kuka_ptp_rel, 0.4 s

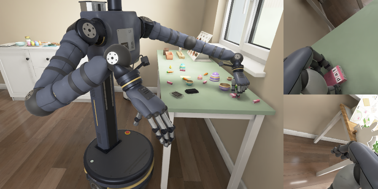R joints 22 53 -6 118 48 -89 25, 509 -353 168, 0 0 -100, 100 0 0, 96, tips 15 -12 123, 21 106 124, 4 106 125, -13 107 122, -28 104 102. L joints 62 48 -68 46 112 -60 -70, 632 402 15, 0 0 -100, -60 80 0, 16, tips 16 -24 124, 15 -68 125, 6 -44 67, -9 -40 59, -21 -39 54. Torso joints 626. Base. Camera 715 -689 472, -53 73 -44, 81 59 0

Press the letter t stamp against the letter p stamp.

L: PTP_REL {A1 0.13, A2 0.11, A3 0.02, A4 0.18, A5 -0.09, A6 -0.12, A7 0.19}
L: GRIP(22.0)
L: SET_thumb({thumb_x -4.6, thumb_y 22.4, thumb_z 5.3})
L: SET_index({index_x -1.8, index_y -22.7, index_z 5.9})
L: SET_middle({middle_x 0.1, middle_y 0.0, middle_z 1.7})
L: SET_ring({ring_x 0.1, ring_y -0.3, ring_z 1.6})
L: SET_little({little_x -0.3, little_y -0.1, little_z 1.2})
